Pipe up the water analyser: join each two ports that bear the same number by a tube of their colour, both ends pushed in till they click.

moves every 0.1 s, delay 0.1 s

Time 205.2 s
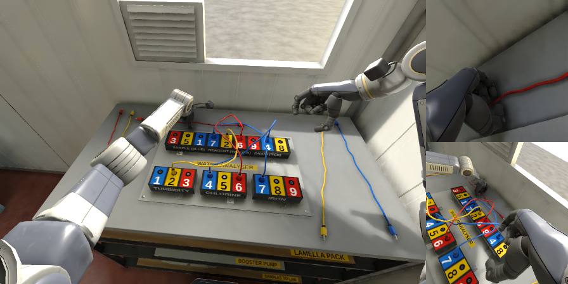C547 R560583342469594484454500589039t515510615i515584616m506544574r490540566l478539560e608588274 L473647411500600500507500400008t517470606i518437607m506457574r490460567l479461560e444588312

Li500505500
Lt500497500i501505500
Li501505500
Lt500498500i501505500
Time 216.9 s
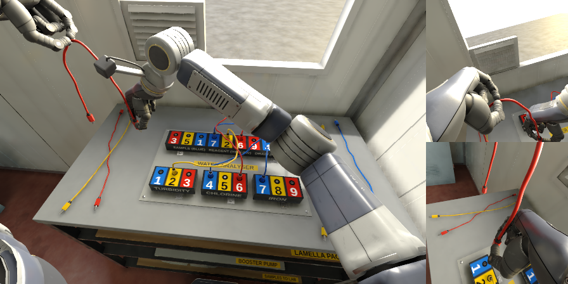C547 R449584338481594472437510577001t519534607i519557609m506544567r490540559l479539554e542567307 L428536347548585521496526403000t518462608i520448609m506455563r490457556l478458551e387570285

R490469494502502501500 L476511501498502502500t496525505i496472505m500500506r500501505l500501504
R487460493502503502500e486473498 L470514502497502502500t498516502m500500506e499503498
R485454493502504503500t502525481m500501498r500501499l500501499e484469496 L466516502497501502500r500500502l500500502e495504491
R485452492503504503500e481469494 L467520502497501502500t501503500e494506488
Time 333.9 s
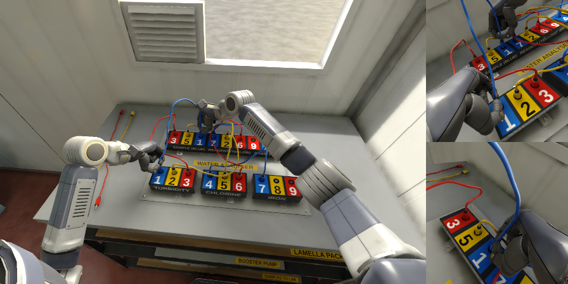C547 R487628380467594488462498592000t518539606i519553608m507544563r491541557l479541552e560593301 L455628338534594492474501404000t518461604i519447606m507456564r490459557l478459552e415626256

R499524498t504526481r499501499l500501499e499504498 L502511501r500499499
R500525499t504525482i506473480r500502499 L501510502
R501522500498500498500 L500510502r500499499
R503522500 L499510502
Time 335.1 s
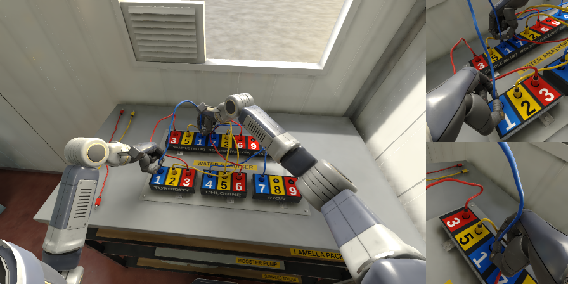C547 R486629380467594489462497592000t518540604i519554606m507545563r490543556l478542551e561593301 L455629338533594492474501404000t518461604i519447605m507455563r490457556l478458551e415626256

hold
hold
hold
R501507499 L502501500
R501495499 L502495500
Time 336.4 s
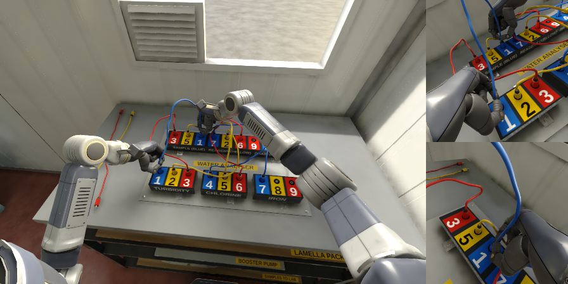C547 R487628379468594487462500592000t518539607i519553609m507546561r490544554l478543550e561592300 L455628337533594491474500404000t518461605i519447607m507455562r490457556l478458551e415625256

Rt503522485i505478483
Rt504524482i506476480 Lm500500501
Rt504524481 Lt504475482i506524481l500500501
R502501499t502515492i503485490m500499503r500498502l501500501 Lt502483489i504516488m500501503r500501502
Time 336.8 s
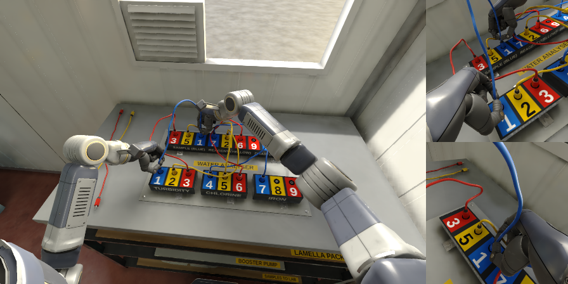C547 R487628379468594487462500592000t518539607i519553609m507546562r490544555l477542550e561592300 L455628337533594491474500404000t518461605i519447607m507454562r490457555l478458550e415626256

R503501499t499492505i499509504m499498507r500496504l501498505 L499503499t500499499i500498498m500501506r500501504l501503504
R504500500t496475508i496528507m499498511r500499506l501498508 L498502500t499512503i498485501m500503508r500502508l501502505
R504500500t495470508i496533507r500499508l500498505 L497500500t499514502i498483502m499501508r500501505l501502507
R504497501t496477504i496531503m500500505l500500502 L497497501t499517502i498483502
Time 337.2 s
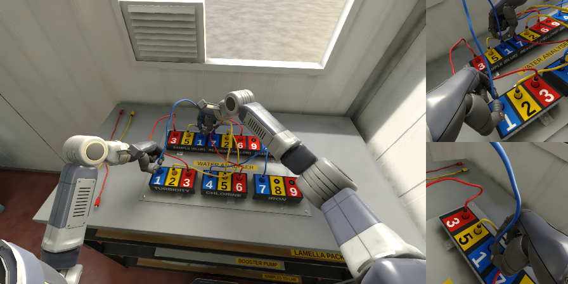C547 R487628379468594487461500592005t517532611i518561612m506543569r490541559l478540555e561592300 L455628337533594491473500404000t518463604i519444605m507456568r490459560l478460554e415626256

R504495501t500490500i498519499r500499504l500500502 L496493501t499507500i499494500m500499504r500500502l500500504
R505491501i498511498 L494485500t500502500
R507488501t501500500 L492476501t500498500i500502500m500500501r500500502
R509483502t501500500i500501500 L490466502r500500502e477480519
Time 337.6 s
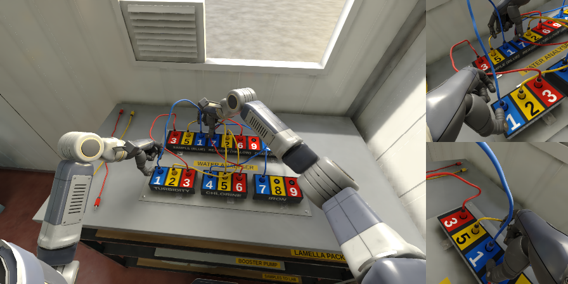C547 R489626380468594487461500592043t514510615i514592615m506543574r490540566l478540559e562592300 L453625338533594491473500404019t517477606i517429607m506456574r490459564l478461560e412624258

R509478503i500498501l501499501 L490458502e474474524
R508472502i500496501 L490451502e475470527
R507469501i500494501 L491448502500499500500e478467529
R506467501i501493500 L490453503500497501500e482468525
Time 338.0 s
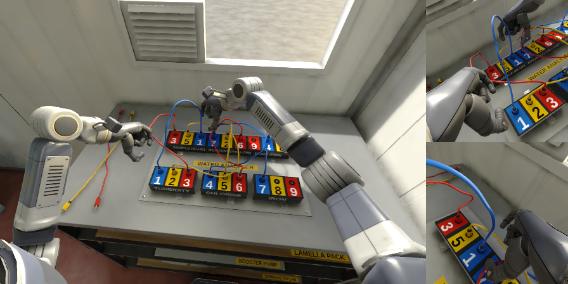C547 R492617381468594487462500592043t515510615i514592615m506543574r490540566l479539560e564588302 L448607339533594491474500404017t517476606i517430607m506457574r490459566l478461560e402613267

R507466501i501494500 L488462504500495501500e485472519
R507465501 L484475506500492502500
R507465501 L481486509500488504500
R508467500 L479496511500485506500
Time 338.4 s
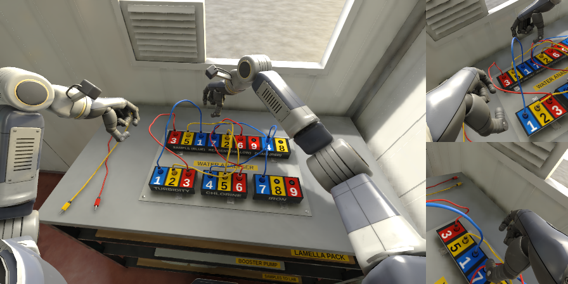C547 R495602382468594487462500592039t515510615i515584615m506543574r490540566l479539560e564580304 L442591341531595493481499402017t517476606i517430607m506457574r490459566l478461560e395601276

R510471497e505483503 L478502511500483506500
R516478493 L478504511500482506500
R520484488500499500500 L478504511500482507500
R525490484 L478504512500482507500
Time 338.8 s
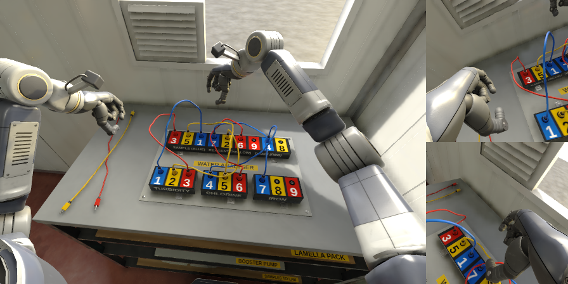C547 R500590381468594487462500592039t515510615i515584616m506543574r490540566l479539560e567574305 L432591347524597500506498400017t517476606i517430607m506457574r490459566l478461560e393598276

R528495482500499500500 L478504512500482506500
R530497480500498500500 L478504512500482506500
R530497480 L478504512500482507500e497491505
R529498480e524507488 L478504512500482507500
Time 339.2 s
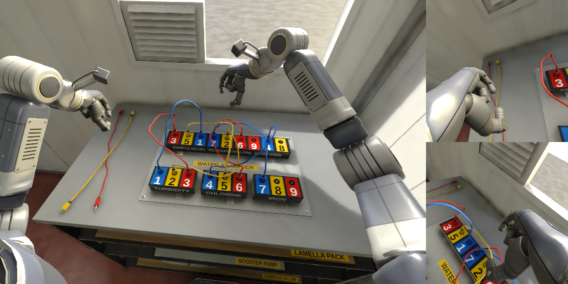C547 R511587374469594487460500592039t515510615i515584616m506543574r490540566l479539560e577578301 L421593353515599504534499406017t517476606i517430607m506457574r490459566l478461560e392595277

R529498480500499500500 L477504512500483506500
R530498479499498500500 L478504512500483506500
R530497480499498500500 L478505512500482507500
R529497480 L479508511500484506500
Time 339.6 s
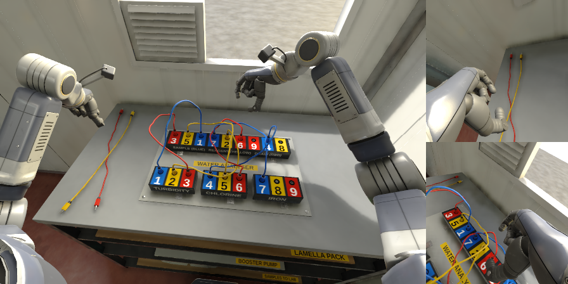C547 R522586367469594487459499591039t515510615i515584616m506543574r490540566l479539560e588582295 L412595358505600506554502416017t517476606i517430607m506457574r490459566l478461560e391592280

R529497480500499500500 L482513510500487505500
R529497480500498500500 L485521508500490504500
R530497480e518504484 L488530506500494503500e503510495
R530497480500499500500 L490537505500497501500e503515490
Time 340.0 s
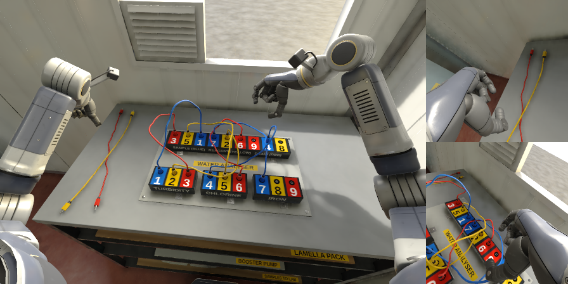C547 R537585357469594486457500590039t515510615i515584616m506543574r490540566l479539560e595585289 L401601364495600505573507432017t517476606i517430607m506457574r490459566l478461560e393592282

R529498480499498500500 L491540503e504519488
R529498480 L492542502e505520487
R529497480500499500500 L493542503e506519488
R526497482500499500500 L494538503e506515490
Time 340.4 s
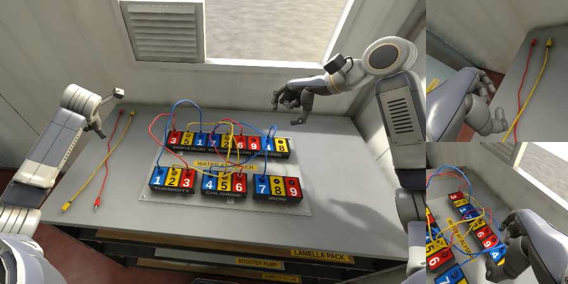C547 R549584349469594485455500589039t515510615i515584616m506543574r490540566l479539560e603587281 L397619366494600505574508434017t517476606i517430607m506457574r490459566l478461560e394600277

R521498485 L495532501
R515498489500499500500 L496522501
R510499493 L498514500
R505499496 L500506500
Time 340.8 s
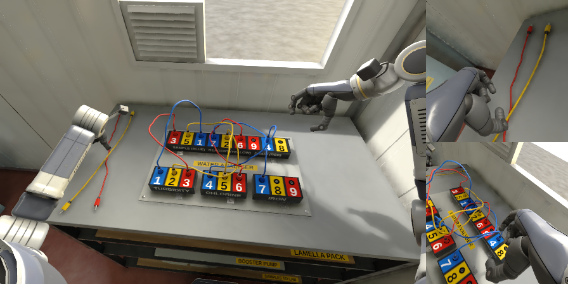C547 R559583343469594485454499589039t515510615i515584616m506543574r490540566l479539560e607589276 L395633367494600505574508434017t517476606i517430607m506457574r490459566l478461560e397605273

L500501499
hold
hold
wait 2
R500500499
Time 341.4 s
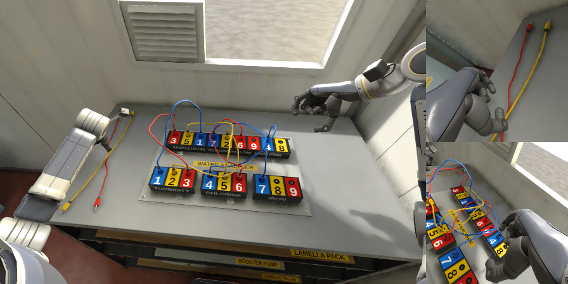C547 R560583342469594484454500589039t515510615i515584616m506543574r490540566l479539560e607589275 L395635367494600505574508434017t517476606i517430607m506457574r490459566l478461560e397606273

hold
R499500499 L499499500
hold
L500499499
hold
L501500500t500496500i500505500
L502503502
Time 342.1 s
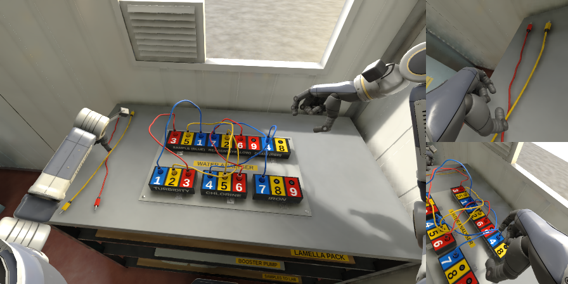C547 R560583342469594484454500589039t515510615i515584616m506543574r490540566l479539560e607589275 L394635368494600505574508434017t517475606i517431607m506457574r490459566l478461560e397606273

L504508504i501505500
L506513507t500498500
L506516509
L507518508t500502500
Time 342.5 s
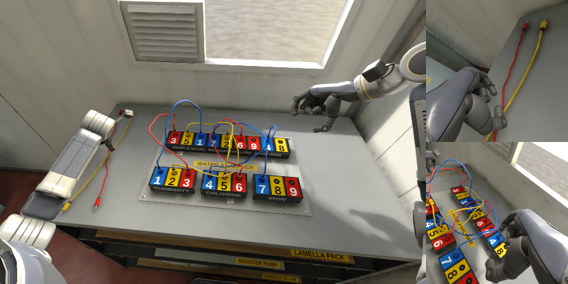C547 R560583342469594484454500589039t515510615i515584616m506543574r490540566l479539560e607589275 L396640370494600505574508434010t517471606i518436608m506457574r490459566l478461560e399607274

L506516506t501497498i501505498m500500499r500500499l501500499e504501505
L503512504t501498500i500501500m500499500r500501500l501500500
L501508501t500496499i500504499m500500499l500500499
L501505499t500500501i499498501m500500501r500500501l500501500
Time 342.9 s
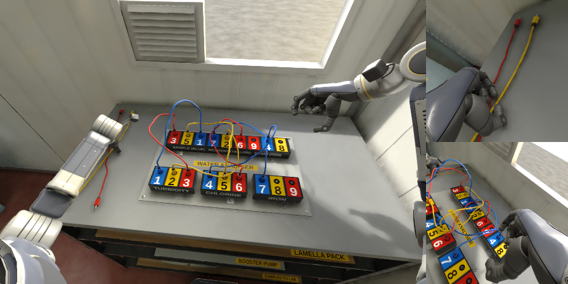C547 R560583342469594484454500589039t515510615i515584616m506543574r490540566l479539560e607589275 L398646373494600505574508434007t518469606i518438607m506456574r490460565l479461560e401607276

L500502499
hold
Lt500502501
R500500500 Ll500499500
Lt500502502
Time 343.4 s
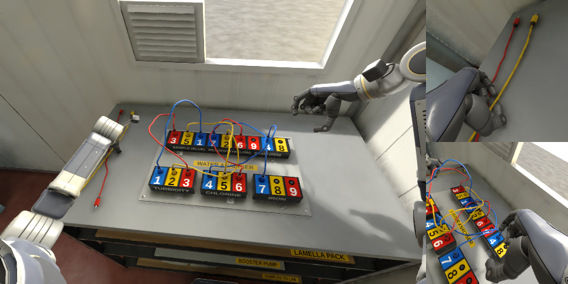C547 R560583342469594484454500589039t515510615i515584616m506543574r490540566l479539560e607589275 L398647373494600505574508434007t517469605i518437608m506457574r490460566l479462560e401608276

Lt500497501i501505500
Lt500496501
hold
Lt500497500i500505500
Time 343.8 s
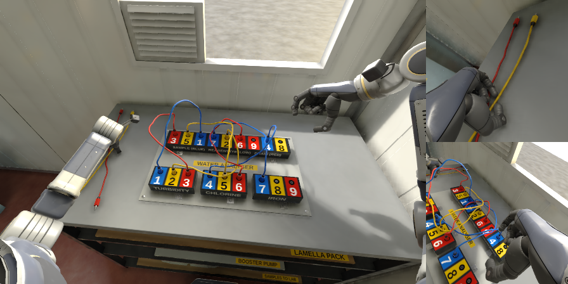C547 R560583342469594484454500589039t515510615i515584616m506543574r490540566l479539560e607589275 L398647373494600505574508434004t517467606i518440608m506457574r490460566l479461560e401608276

Li500505500
Li500505500
Lt500498501i500505500
Lt500497501i501505500
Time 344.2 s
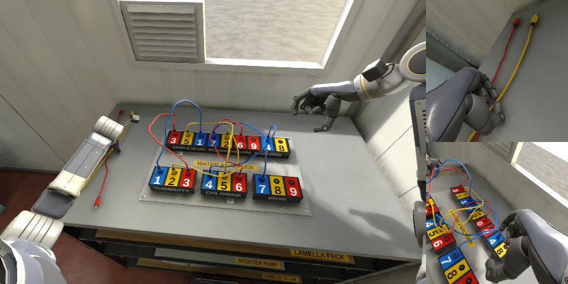C547 R560583342469594484454500589039t515510615i515584616m506543574r490540566l479539560e607589275 L398647373494600505574508434000t517464606i519445608m506457574r490460566l479461560e401608276

Li501505499
Lt500496500i501505499
Lt501495500i501505498
Lt501498499i500503498
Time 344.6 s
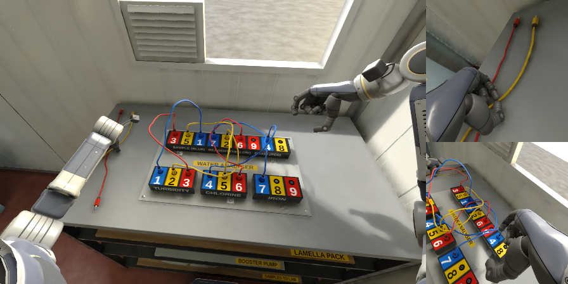C547 R560583342469594484454500589039t515510615i515584616m506543574r490540566l479539560e607589275 L398647373494600506574508434000t517463607i519447609m506457574r490460566l479461560e401608276

L500503499500500500500t501495497i501506496m500500498r500500498l500500498
Lt501493496i501508495m500500497r500500497
Lm500500497l501500497
Lm500500497r500500497
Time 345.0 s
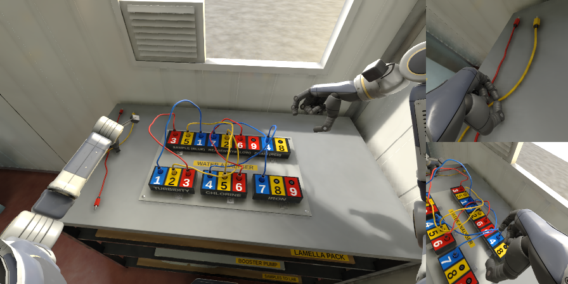C547 R560583342469594484454500589039t515510615i515584616m506543574r490540566l479539560e607589275 L398647374494600506574509434000t517462606i519448608m506457573r490460565l478461558e401608276

L500501498m500500497r500500497l501499498
L500499498m500500497l500500498
L500495498m500500497r500500497l500500498
L500490499m500500497l500500498
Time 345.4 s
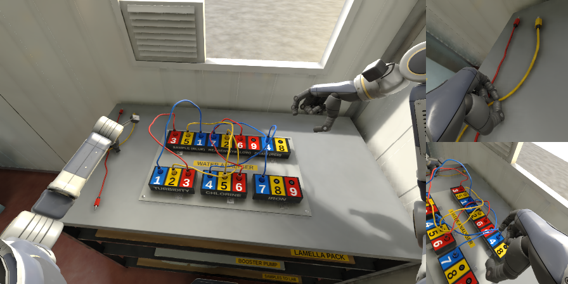C547 R560583342469594484454500589039t515510615i515584616m506543574r490540566l479539560e607589275 L398647373494600506574508434000t517462606i519448608m506456569r491460561l479460555e401608276

L500483499501501500500m500500497r500500497l500499498
L500476499501502499500m500500497l500499498
L499470499501503499500m500500497r499499498l500499498
L500464499502504498500m500499498e490487503
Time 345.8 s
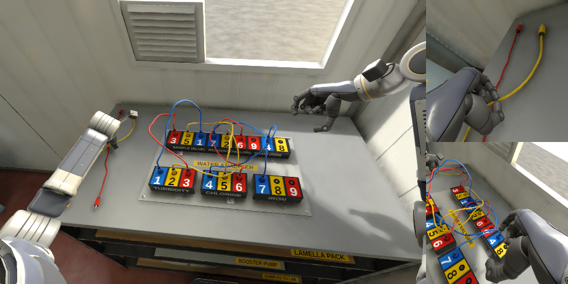C547 R560583342469594484454500589039t515510615i515584616m506543574r490540566l479539560e607589275 L398640373494600506574508433000t517462606i519448608m506456565r491460558l479459553e400606276

L500460498502505498500m500499498l500499499e488484503
L499456498502506498500m500499499r500499499l500499499e489483504
R497499499 L499454499502507497500e490483504
R490499499 L500453499502507497500r500499499e491482505
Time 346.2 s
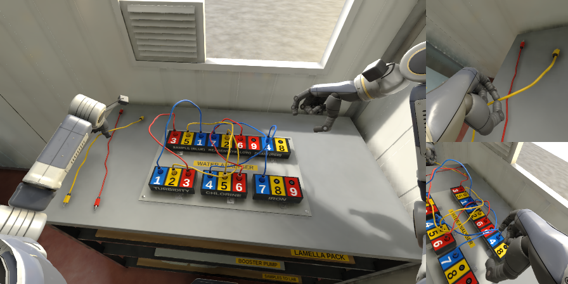C547 R560583342469594484454500589039t515510615i515584616m506543574r490540566l479539560e607589275 L398623373498600510568509428000t517462606i519448608m506455563r490459557l478458551e395600277

R480498499 L502453498503507497500r500499499e491482505
R469497500 L503454495503508496500e491482504
R458497501 L505454493503509496500e492483503
R450496501 L508454490504510496500r500499500e492484501
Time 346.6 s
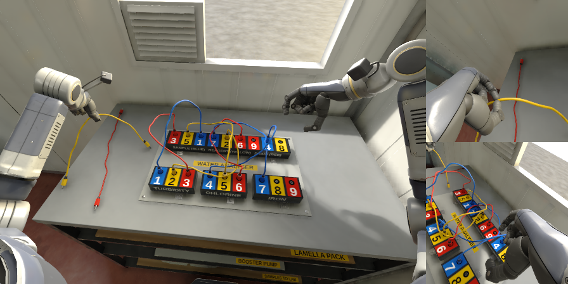C547 R554583342469594484454500589039t515510615i515584616m506543574r490540566l479539560e605589278 L399605373503599513561509422000t517462606i519448608m506455563r490458556l478458551e391593279

R445496501 L512455487505512495500
R445496501 L515456484505513494500
R445496501e476489524 L518456482505514494500
R445496501e475487523 L521456481505515494500
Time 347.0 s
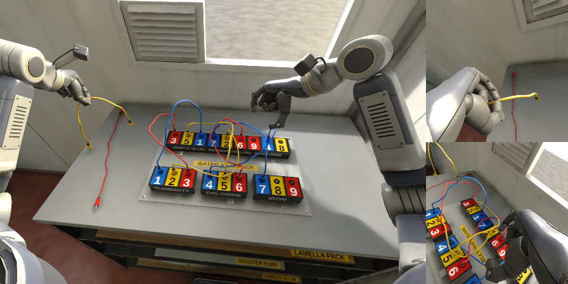C547 R528581343470594484454500589039t515510615i515584616m506543574r490540566l479539560e596587287 L404583368514597519546510412000t517462606i519448608m506455563r490457556l478458551e388587278

R445496501e471488523 L522456479505515493500
R446495501e469488522 L522456479506515493500
R446496501e467488520 L522457480506515494500
R446496501e463486519 L522457480505515494500
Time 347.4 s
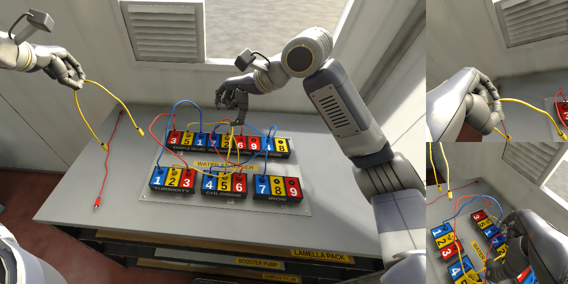C547 R504580344470594484454500589039t515510615i515584616m506543574r490540566l479539560e584581298 L414563359528593522526515405000t517462606i519448608m506455563r490457556l478458551e386581279

R446496501e461485517 L521458480505515493500
R446496501e461485514 L519462482505514494500
R450496501 L517468485504511495500
R456496500 L514474487503509496500
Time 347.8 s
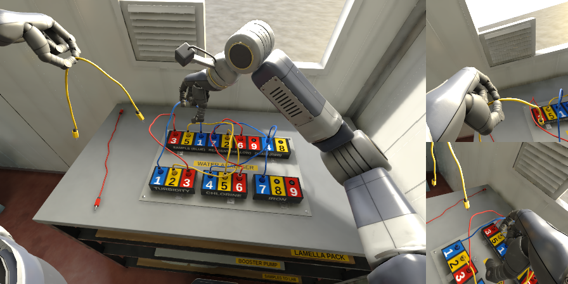C547 R479578345470594484454500589039t515510615i515584616m506543574r490540566l479539560e568574305 L423545351541589522506521403000t517462606i519448608m506455563r490457556l478458551e386574282

R467497500 L511480490503507497500
R478498500 L508486493502505498500
R489499500 L506491495501503499500
R497499499 L503496497500501499500
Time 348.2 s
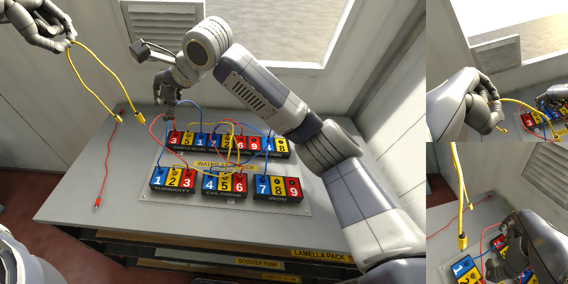C547 R464577346470594484454500589039t515510615i515584616m506543574r490540566l479539560e555570307 L428536347547586521497525403000t517462606i519448608m506455563r490457556l478458551e387571285

hold
hold
L501499499
hold
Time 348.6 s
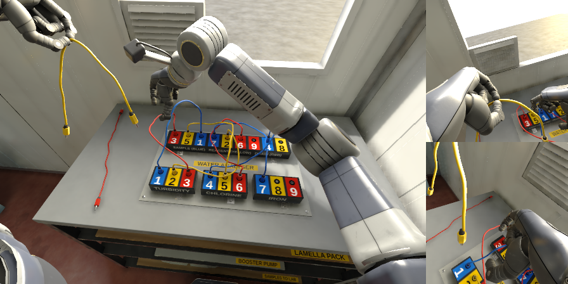C547 R462577346469594484454500589039t515510615i515584616m506543574r490540566l479539560e554570307 L429536347548585520496525403000t517462606i519448608m506455563r490457556l478458551e387570285

R502500498 L502499499
hold
hold
hold
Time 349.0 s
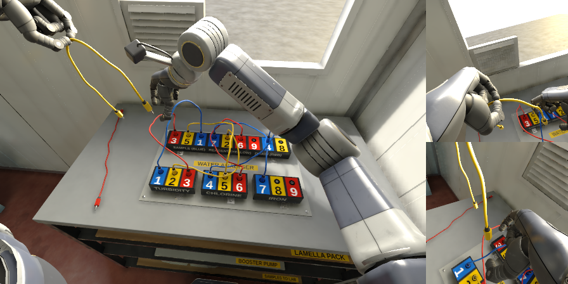C547 R463577346469594484454500589039t515510615i515584616m506543574r490540566l479539560e554570307 L429536347548585520496525403000t517462606i519448608m506455563r490457556l478458551e387570285

hold
hold
hold
hold
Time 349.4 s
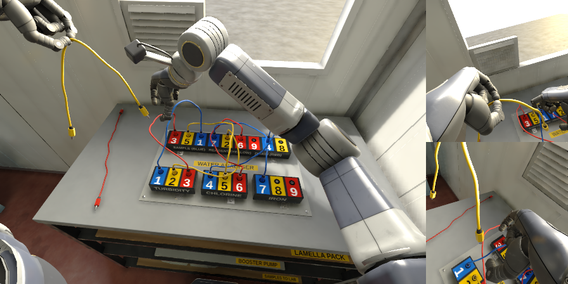C547 R463577346469594484454500589039t515510615i515584616m506543574r490540566l479539560e554570307 L429536347548585520496525403000t517462606i519448608m506455563r490457556l478458551e387570285

hold
hold
hold
hold
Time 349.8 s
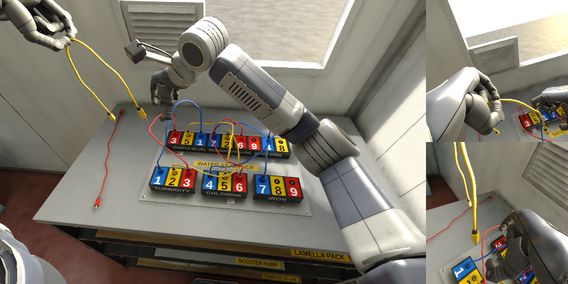C547 R463577346469594484454500589039t515510615i515584616m506543574r490540566l479539560e554570307 L429536347548585520496525403000t517462606i519448608m506455563r490457556l478458551e387570285

hold
hold
hold
hold
